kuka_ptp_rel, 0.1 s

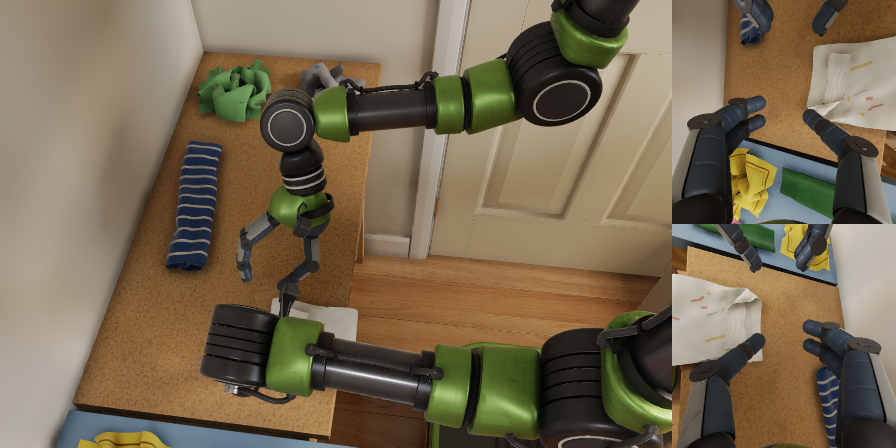R joints -10 9 78 30 -97 -10, 538 -7 876, 39 60 -69, 87 0 49, 41, tips 0 -29 145, 12 28 147, -12 28 146. L joints -4 6 86 20 -102 -9, 539 98 877, 45 -43 -78, -87 0 -50, 40, tips 0 30 146, 12 -28 147, -12 -28 147. Torso joints 744. Base. Camera 348 450 1697, 10 -56 -82, -99 -14 -3

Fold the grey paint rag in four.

R: PTP_REL {A1 0.28, A2 0.18, A3 -0.39, A4 0.07, A5 -0.01, A6 -0.33}
L: PTP_REL {A1 -0.26, A2 0.23, A3 -0.33, A4 -0.07, A5 0.10, A6 0.24}
L: GRIP(40.5)
SET_base({forward 4.3, left -8.5, turn_left 0.01})
